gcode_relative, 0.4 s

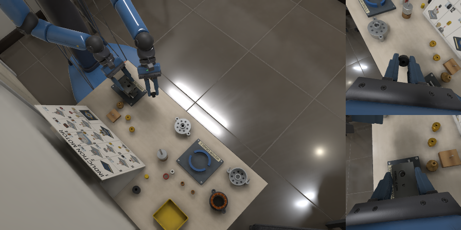R 521 -99 870, 67 -3 -74, -5 -100 0, 53. L 667 -62 908, 54 -48 -69, -66 -75 -1, 23. Base. Camera 1221 -384 2146, -31 22 -92, 74 67 -9

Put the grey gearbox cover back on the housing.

T1 G91 G1 X0.2 Y0.6 Z-9.7 A0.0 B0.0 C0.0 S40.2
T2 G91 G1 X0.0 Y0.0 Z0.0 A0.0 B0.0 C0.0 S14.8
